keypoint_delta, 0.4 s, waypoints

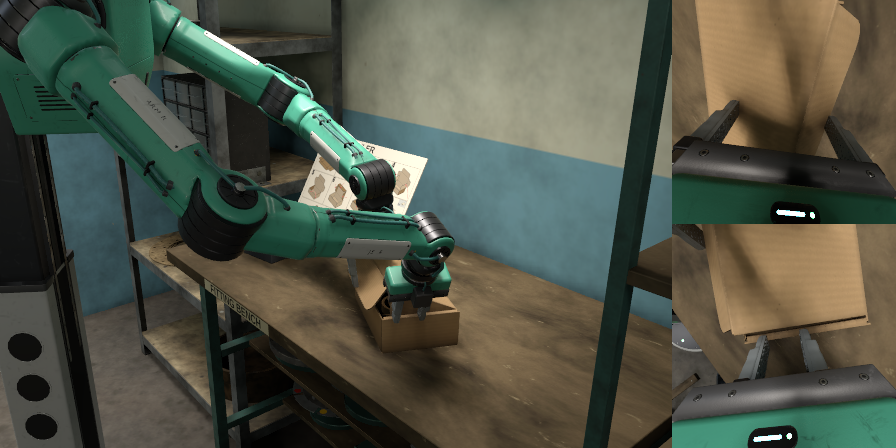R 130 584 1078, -8 91 42, 98 0 19, 39. L 90 559 1203, 12 99 2, -98 12 -17, 110. Base. Camera 669, -1 35 94, 100 1 0

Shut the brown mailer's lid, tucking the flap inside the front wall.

R500506501496500498505500499 L505516500486494499487509499 B500500500
